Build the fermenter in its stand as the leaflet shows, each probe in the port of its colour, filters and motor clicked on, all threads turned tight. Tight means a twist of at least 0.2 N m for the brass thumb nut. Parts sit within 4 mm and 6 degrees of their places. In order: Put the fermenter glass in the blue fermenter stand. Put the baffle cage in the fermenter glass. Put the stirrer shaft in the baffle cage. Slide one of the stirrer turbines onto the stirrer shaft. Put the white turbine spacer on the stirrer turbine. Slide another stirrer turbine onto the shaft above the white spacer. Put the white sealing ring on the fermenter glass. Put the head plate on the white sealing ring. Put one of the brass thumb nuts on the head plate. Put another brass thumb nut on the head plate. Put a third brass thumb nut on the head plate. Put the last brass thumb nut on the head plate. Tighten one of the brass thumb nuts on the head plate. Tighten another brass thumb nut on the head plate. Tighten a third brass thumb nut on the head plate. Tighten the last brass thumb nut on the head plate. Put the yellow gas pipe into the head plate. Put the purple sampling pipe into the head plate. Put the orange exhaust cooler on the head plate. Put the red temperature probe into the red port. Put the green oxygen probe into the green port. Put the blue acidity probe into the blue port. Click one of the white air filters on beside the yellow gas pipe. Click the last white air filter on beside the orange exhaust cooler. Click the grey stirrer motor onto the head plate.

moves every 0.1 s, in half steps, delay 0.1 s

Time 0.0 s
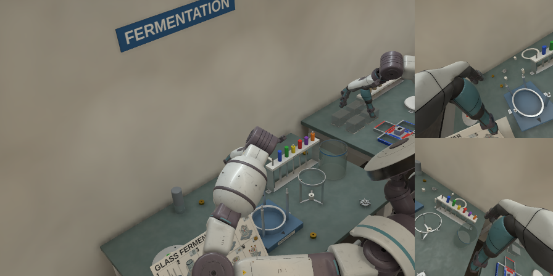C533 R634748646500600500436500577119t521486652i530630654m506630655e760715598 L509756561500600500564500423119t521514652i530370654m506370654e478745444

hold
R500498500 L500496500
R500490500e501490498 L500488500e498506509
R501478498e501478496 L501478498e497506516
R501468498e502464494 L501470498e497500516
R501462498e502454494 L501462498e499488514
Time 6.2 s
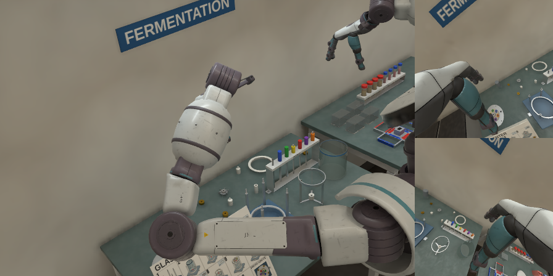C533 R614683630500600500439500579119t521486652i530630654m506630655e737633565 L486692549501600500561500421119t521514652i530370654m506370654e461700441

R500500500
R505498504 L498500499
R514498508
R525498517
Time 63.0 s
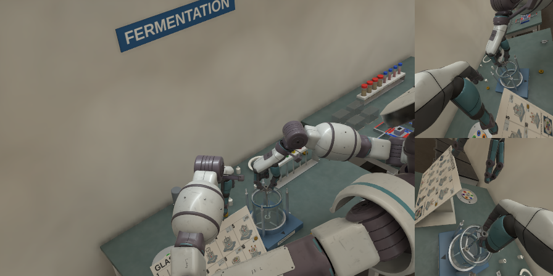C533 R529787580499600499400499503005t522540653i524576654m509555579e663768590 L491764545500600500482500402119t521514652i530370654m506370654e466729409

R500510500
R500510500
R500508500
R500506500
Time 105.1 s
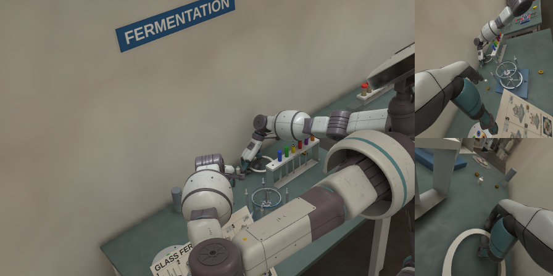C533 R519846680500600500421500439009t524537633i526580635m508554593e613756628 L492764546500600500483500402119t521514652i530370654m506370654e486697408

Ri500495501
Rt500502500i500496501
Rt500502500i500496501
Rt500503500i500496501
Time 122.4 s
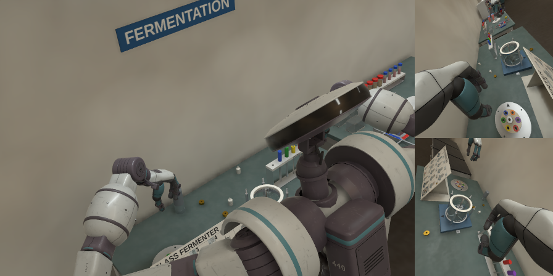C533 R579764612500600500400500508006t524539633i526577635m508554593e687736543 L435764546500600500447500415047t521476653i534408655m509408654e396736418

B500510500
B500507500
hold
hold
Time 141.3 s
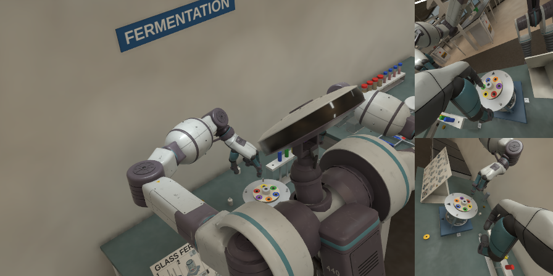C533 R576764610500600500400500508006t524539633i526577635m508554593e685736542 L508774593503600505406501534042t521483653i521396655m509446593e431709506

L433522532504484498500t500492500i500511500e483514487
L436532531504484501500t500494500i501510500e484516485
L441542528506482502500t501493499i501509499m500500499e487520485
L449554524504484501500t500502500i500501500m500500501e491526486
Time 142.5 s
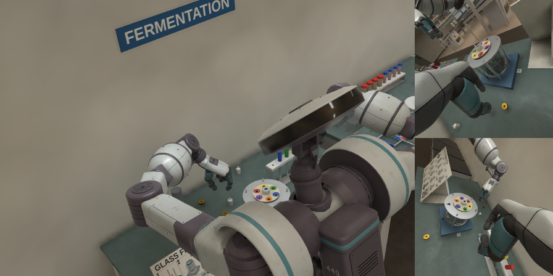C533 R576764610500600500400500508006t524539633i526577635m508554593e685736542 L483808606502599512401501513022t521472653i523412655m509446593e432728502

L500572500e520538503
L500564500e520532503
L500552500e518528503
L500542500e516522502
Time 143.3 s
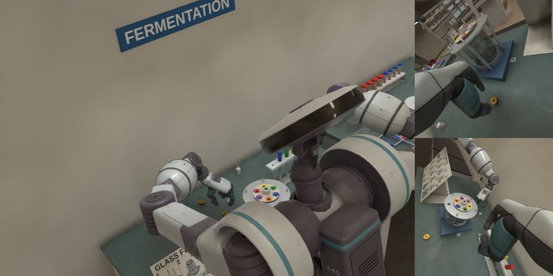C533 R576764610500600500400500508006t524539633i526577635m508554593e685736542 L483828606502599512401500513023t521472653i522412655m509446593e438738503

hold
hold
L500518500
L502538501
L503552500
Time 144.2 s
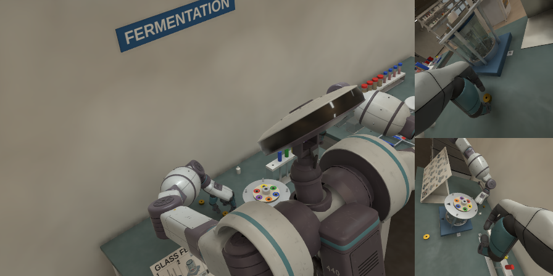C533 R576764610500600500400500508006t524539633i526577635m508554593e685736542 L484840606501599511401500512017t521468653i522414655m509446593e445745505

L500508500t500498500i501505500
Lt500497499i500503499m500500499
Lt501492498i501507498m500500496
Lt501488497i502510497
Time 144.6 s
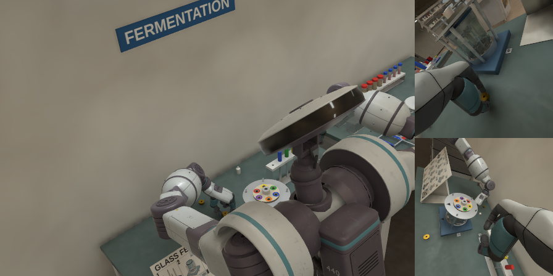C533 R576764610500600500400500507006t524539633i526577635m508554593e685736542 L483841606502599512401500512011t521464653i523419654m509446593e445745505

Lt501487497i502512497m500500496
Lm500500496
Lm500500496
Lm500500496
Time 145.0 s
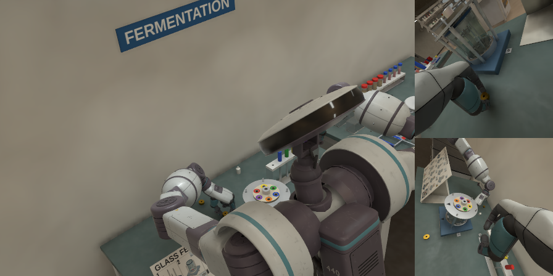C533 R576764610500600500400500508006t524539633i526577635m508554593e685736542 L483841606502599512401500512008t522462653i524420654m509446587e445745505

Lt501491498i501509498m500500496
Lt500497499i500503500m500500496
Lm500500496
Lm500499497
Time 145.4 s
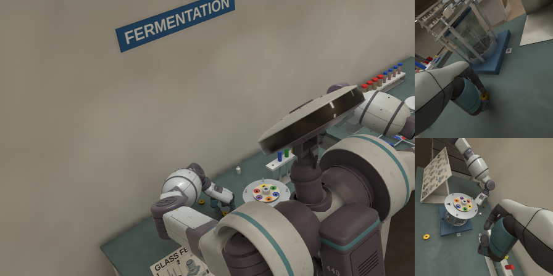C533 R576764610500600500400500508006t524539633i526577635m508554593e685736542 L483841606502599512401500512009t522462653i523420654m509446582e445745505

L500500500t501495499i501505499
hold
hold
L500480500
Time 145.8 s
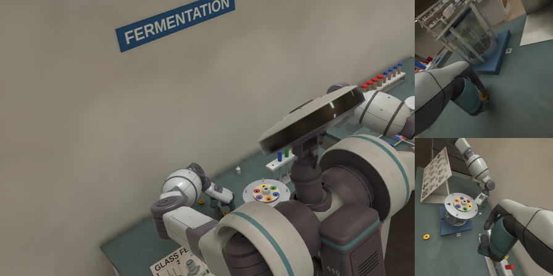C533 R576764610500600500400500508006t524539633i526577635m508554593e685736542 L483841606502599512401500512009t522462653i524420655m509445580e445745505

L500456500
L499426502i500506499
L500406500t500495499i500505499e456448492
L501392498t500494499i500507498e453438492
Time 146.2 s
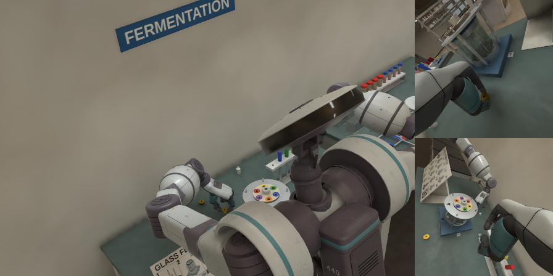C533 R576764610500600500400500507006t524539633i526577635m508554593e685736542 L483831606501599512401500512009t522462653i523420655m509445579e438738503

L504388495t500492499i501508498e456438492
L511392489t501491498i502509498e459442488
L517394481t501489497i501510497m500499499e458444486
L528398471500506500500t501488497i501512497e461446482
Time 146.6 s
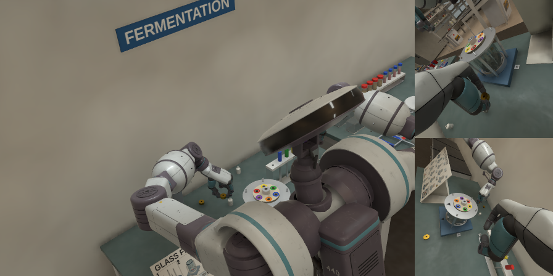C533 R576764610500600499400500508006t524539633i526577635m508554593e685736542 L485809604501599512401500512009t522462653i524420655m509445579e429726501

L536402460500510500500t501488496i502512496e467448484
L546412450498512499500e471454482
L551420443498514499500e473458482
L560434435498514499500e477466485
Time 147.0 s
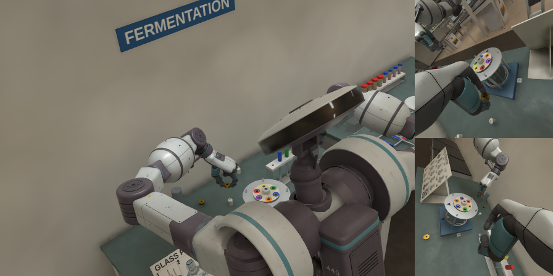C533 R576764610500600500400500507006t524539633i526577635m508554593e685736542 L493789595502599512402499518009t522462653i524421654m509444579e422716497

L564446430498514499500e479472484
L568468424498514499500e484482485
L572488422498514499500e489494489
L574512420498512499500e493506492
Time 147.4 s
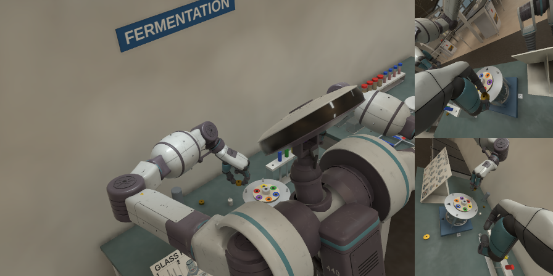C533 R576764610500600500400500508006t524539633i526577635m508554593e685736542 L506780581503599512404499528009t522462652i524421654m509444579e419711494

L570526425498512499500e496514495
L560528435498512499500e501516498
L549528447498510499500e503518500
L531526466e503516500
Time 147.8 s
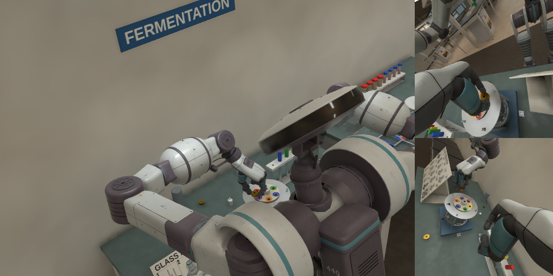C533 R576764610500600500400500508006t524539633i526577635m508554593e685736542 L519784566503599512407499536009t522462652i524421654m509444579e418713493

L515524484t501492498i500508498e503514500
L504516495t501494499i500506499e503510500
Lt501496499i500504499e500504500
hold
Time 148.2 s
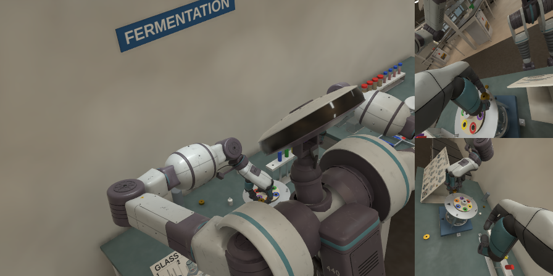C533 R576764610500600500400500507006t524539633i526577635m508554593e685736542 L522788563504599511407499537009t522462653i523420654m509444579e419715493

Lm500501501
L500498500498502499500
L500502500498502496500
L500510503498500493500
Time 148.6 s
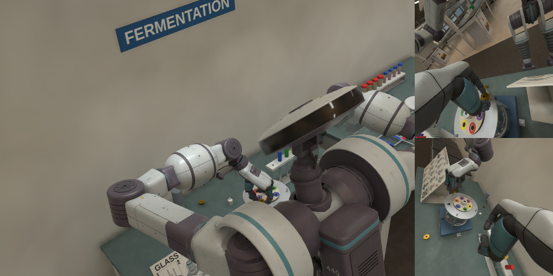C533 R576764610500600500400500507006t524539633i526577635m508554593e685736542 L522788563505599511407500538009t522463653i523420654m509445579e419716493

L500512503
L499510502500500497500
L500508500
L500512500
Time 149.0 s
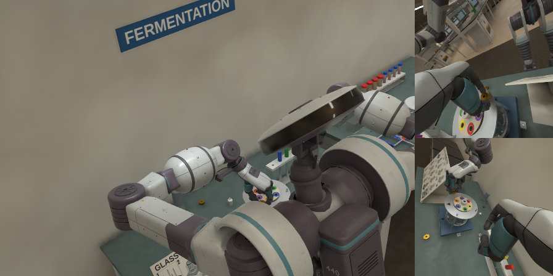C533 R576764610500600500400500508006t524539633i526577635m508554593e685736542 L522790563508599510407504538009t522463653i523420654m509445579e419719493

L501512498
L500510500
L500510500
L500510500
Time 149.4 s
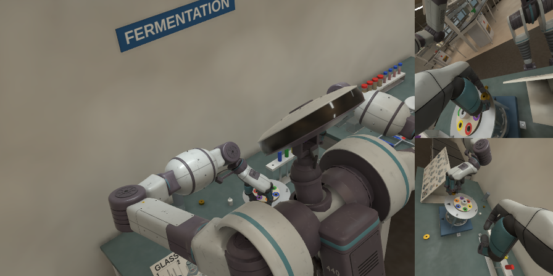C533 R576764610500600500400500508006t524539633i526577635m508554593e685736542 L523793563508599510407504538009t522463653i523420654m509445579e419720492

hold
L500502500
L500500500t500493499i501507499
hold
Lm500499499
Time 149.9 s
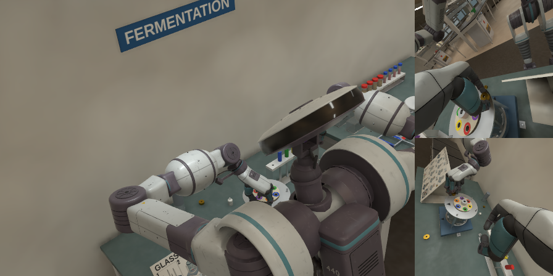C533 R576764610500600500400500508006t524539633i526577635m508554593e685736542 L523793563508599510407504538009t522462653i523420655m509444579e419721492

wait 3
Lt500496499i500504499
Lt500499500i500501500
Lt500501500i500499500
hold
Lt500501500i500499500
Lt500501500i500499500
Lt500504500i499496500
hold
Lt500504500i500498500m500501504
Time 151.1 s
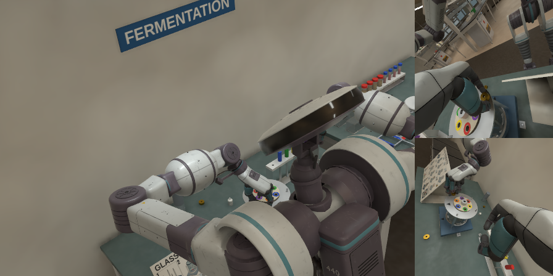C533 R576764610500600500400500508006t524539633i526577635m508554593e685736542 L523794563508599510407503538016t521467653i523416655m509444578e419721492

Lm500502509
Lm500502509
Lm500500508
Lm500500503
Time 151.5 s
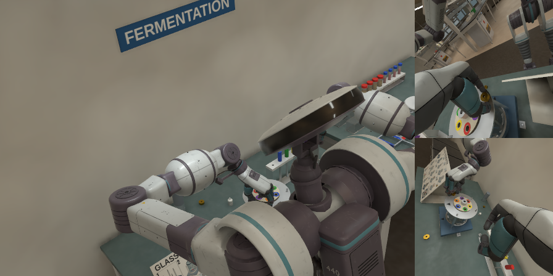C533 R576764610500600500400500508006t524539633i526577635m508554593e685736542 L523794563508599510407503538017t521469653i523415655m509446588e419721492

Lm500500503
Lm500500503
L500492500t500503500i499497500
L500474500t500504500i499496500
L491454508500496500500
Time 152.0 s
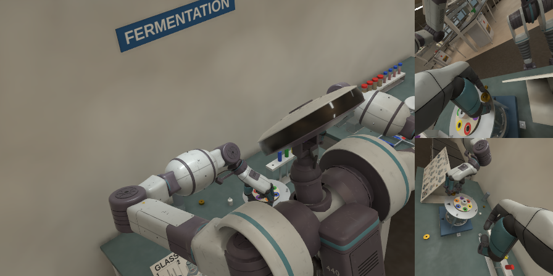C533 R576764610500600500400500508006t524539633i526577635m508554593e685736542 L523791563508599510407503538021t521471653i522413655m509446593e419720492

L471444528500484500500
L449446549500472500500e481464485
L434454563500464500500e478462483
L428458571500462500500e479466484
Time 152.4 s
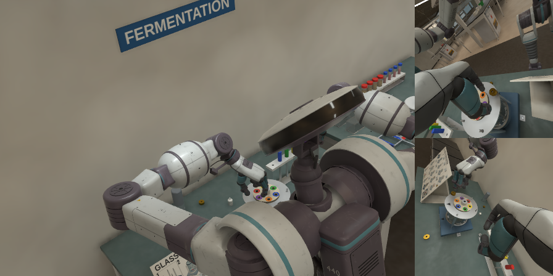C533 R576764610500600500400500508006t524539633i526577635m508554593e685736542 L514780572506599511402503522023t521473653i522411655m509446593e415713490

L425464571500460500500e484472485
L426466574502460501500e487472487
L424476573500460503500e492476491
L426496574500460503500e495488496
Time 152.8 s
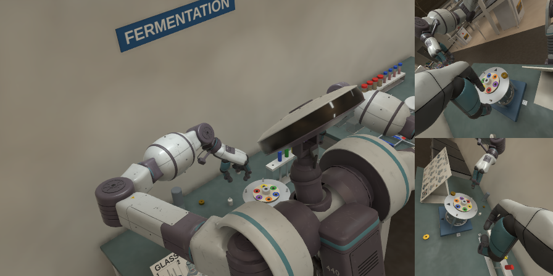C533 R576764610500600500400500508006t524539633i526577635m508554593e685736542 L498774587502599512400503494024t521473653i522411655m509446593e413708488

L426514574502460501500e498496499
L427532572502460501500e502504501
L432552566502460501500e504512505
L440568562500460503500
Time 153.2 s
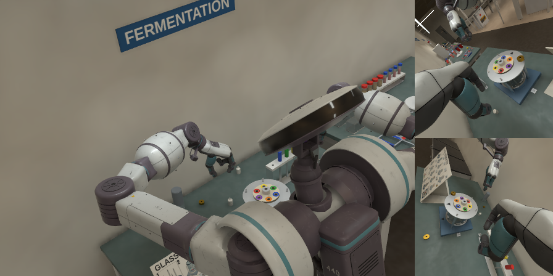C533 R576764610500600500400500508006t524539633i526577635m508554593e685736542 L483779601498599511406502466024t521473653i522411655m509446593e413708488

L447580555500460503500
L450584552500460503500
L451586548503460502500e516524512
L452588549503458502500e519522517
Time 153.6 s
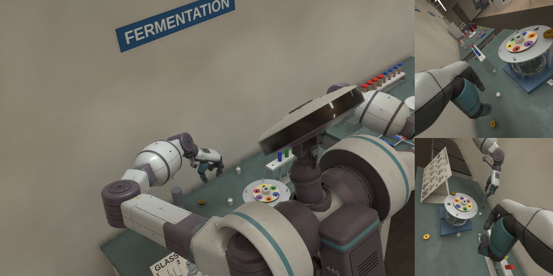C533 R576764610500600500400500508006t524539633i526577635m508554593e685736542 L472796612495599509419501441024t521473653i522411655m509446593e416714491

L452588549500458503500e524522521
L453592547500460503500e529530528
L452588549500460503500e535530530
L455582546502462501500e538528529
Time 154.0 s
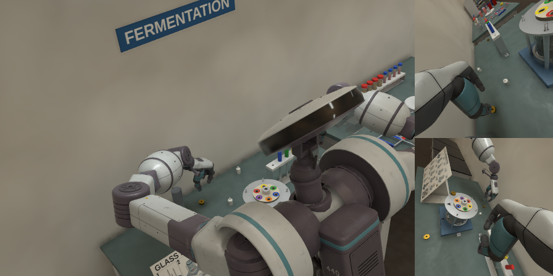C533 R576764610500600500400500508006t524539633i526577635m508554593e685736542 L461813622491599506440500420024t521473653i522411655m509446593e423720497

L464576538502468501500
L475566526502476504500
L486550515
L497532508
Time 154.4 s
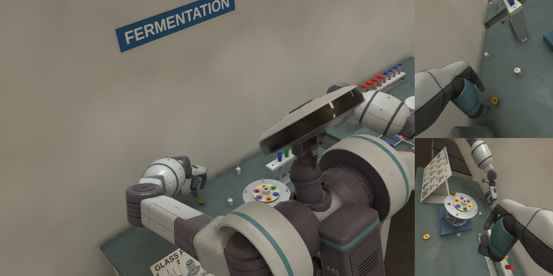C533 R576764610500600500400500508006t524539633i526577635m508554593e685736542 L455825628490599505454500411024t521473653i522411655m509446593e429726501

L500520500
hold
L500500500500500500500
hold
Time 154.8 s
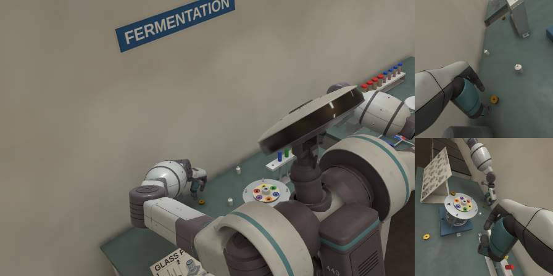C533 R576764610500600500400500507006t524539633i526577635m508554593e685736542 L455828629489599505454500411024t521473653i522411655m509446593e430728501

hold
hold
L504518501
L507536500
L508552499
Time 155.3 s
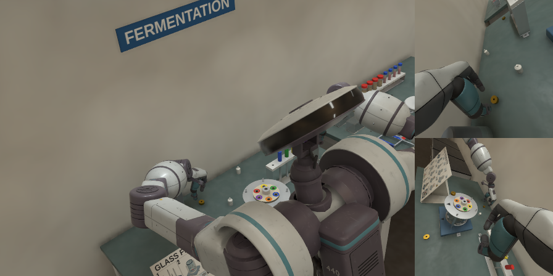C533 R576764610500600500400500508006t524539633i526577635m508554593e685736542 L456830629489599505454500411024t521473653i522411655m509446593e432730502

L503550500502500501500t500497500i500502500e518530503
L500542500t500494500i500505500e518524503
L500534500e516522502
L500516500t500495500i501506500e509512502
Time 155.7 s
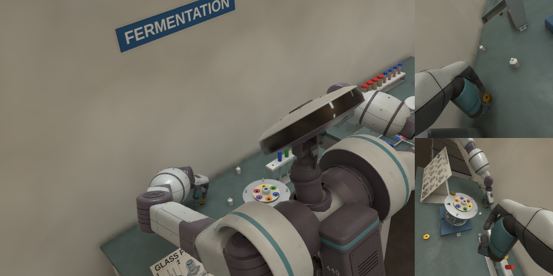C533 R576764610500600500400500508006t524539633i526577635m508554593e685736542 L456840629489599505454500411018t521469653i522414655m509446593e436736502

Lt500499500i500502500
Lt501495499i501506499m500500498
Lt500499500i500503500m499500500
Lt500497500i501505500
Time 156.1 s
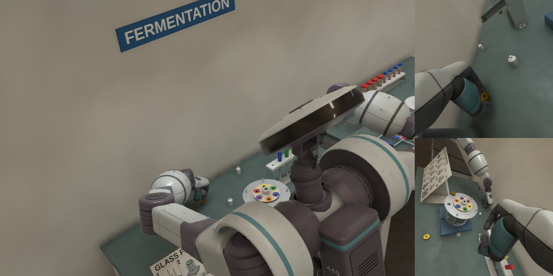C533 R576764610500600500400500508006t524539633i526577635m508554593e685736542 L456841628489599506454500411011t522465653i523419655m509446592e436737502

Lt500499500i500502500m500500501
Lt501494498i501507498m500500498
Lt501488497i502511497m500500496
Lt501488497i502511497
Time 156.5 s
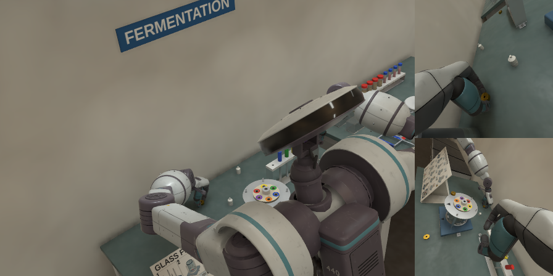C533 R576764610500600500400500508006t524539633i526577635m508554593e685736542 L456841628489599506454500411009t522464653i524422655m508446590e436737502

Lt501487497i502512497m500500496
Lt501487497m500500496
Li501513496m500500496
Lm500500496
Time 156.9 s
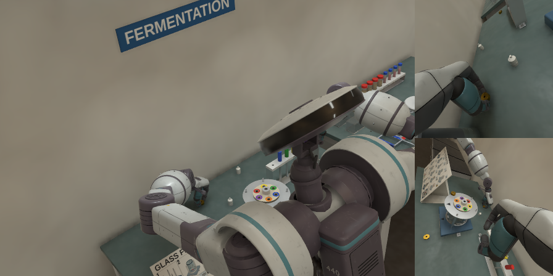C533 R576764610500600500400500508006t524539633i526577635m508554593e685736542 L456841628489599506454500411008t522463653i524422655m508446585e436737502

hold
L500496500m500500496
L502478501
L503456500m500499497
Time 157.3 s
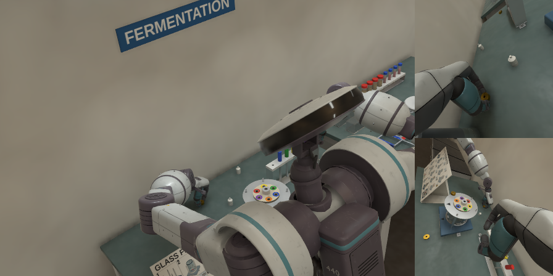C533 R576764610500600500400500508006t524539633i526577635m508554593e685736542 L457840628489599506454500411009t522463653i523422655m508446581e435736502

L506424495e465438493
L514404488e456416492
L523392480500496500500e453398489
L538396471498492499500e460394490
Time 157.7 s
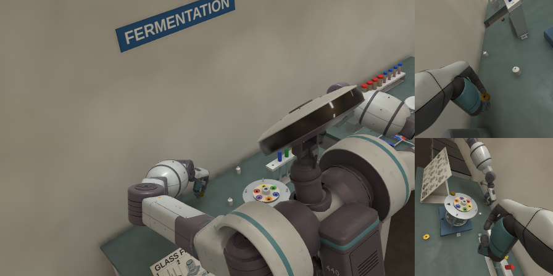C533 R576764610500600500400500507006t524539633i526577635m508554593e685736542 L459822626489599506455500411009t522463653i523422655m508445579e427720501

L548400464498490499500e467392490
L556404460498490499500e476398489
L561412453498490499500e480410487
L565414451500488500500
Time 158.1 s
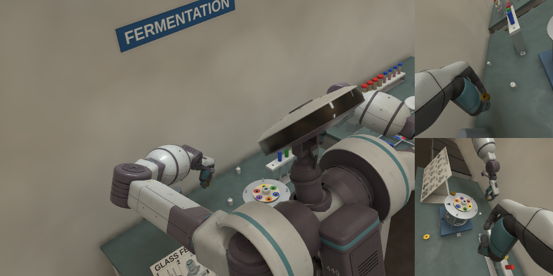C533 R576764610500600499400500508006t524539633i526577635m508554593e685736542 L470802618489599505462501408009t522463653i523422655m508445579e421699498

L569422447500488500500
L574430443498488499500
L582446439498490499500e494464491
L586460437498490499500e500474497
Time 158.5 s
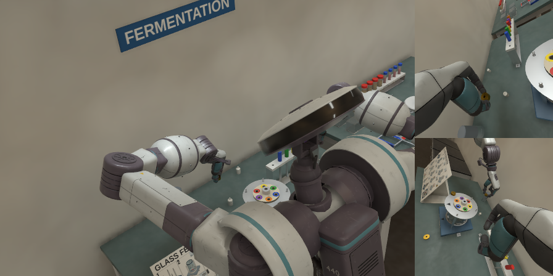C533 R576764610500600500400500507006t524539633i526577635m508554593e685736542 L485788607489599505469501405009t522463653i523422655m508445579e418689495

L588480434498490499500e505490504
L588490434498488499500e508502509
L579496440499490502500
L565500451499492502500
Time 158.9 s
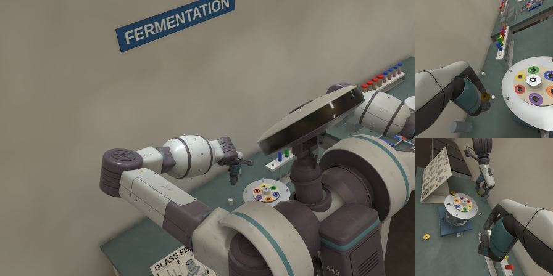C533 R576764610500600500400500508006t524539633i526577635m508554593e685736542 L502785593488599504477501403009t522463653i523422655m508445579e420688496

L544510468
L523518483498498499500
L508516493
hold
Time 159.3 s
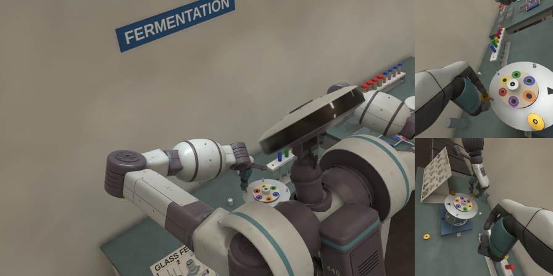C533 R576764610500600500400500508006t524539633i526577635m508554593e685736542 L509788589488599503479500402009t522463653i523422655m508445579e421691498

hold
hold
hold
L502504501
L503506502501500498500
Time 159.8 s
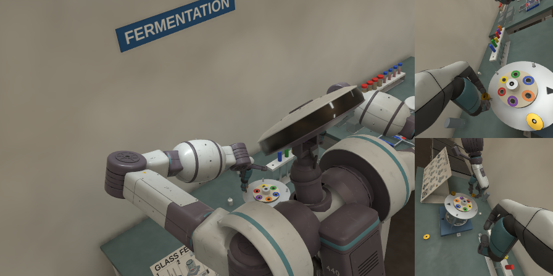C533 R576764610500600500400500508006t524539633i526577635m508554593e685736542 L509788589489599503479500402009t522463653i523422655m508445579e421692498

L503510502
L502510501
L500510500e502502501
L500510500e502500501
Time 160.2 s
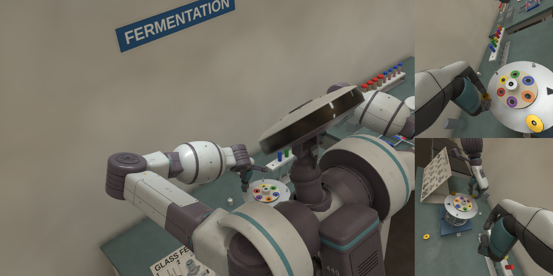C533 R576764610500600500400500508006t524539633i526577635m508554593e685736542 L509790589489599503479501402009t522463653i523422655m508445579e421693498

L500508500
L500510500
L499510502
L500510500
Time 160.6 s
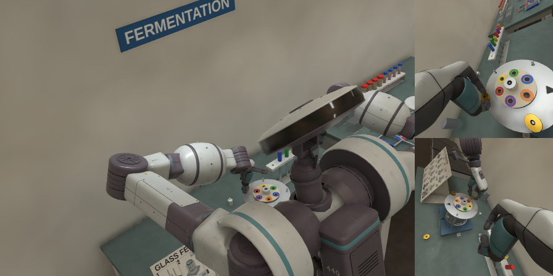C533 R576764610500600500400500508006t524539633i526577635m508554593e685736542 L509792589489599503479501402009t522463653i523422655m508445579e421694498

L500510500
L500508500
hold
L500500500
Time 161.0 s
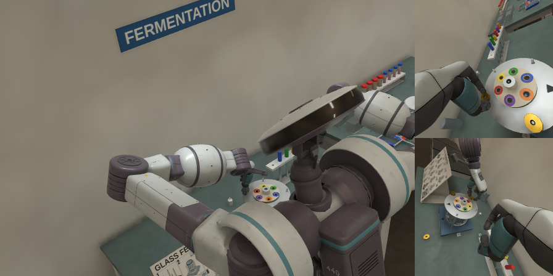C533 R576764610500600500400500508006t524539633i526577635m508554593e685736542 L509793589489599503479501402009t522463653i523422654m508445579e422696498

hold
hold
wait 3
Lt501491498i501508498
Lt500498500i500502500
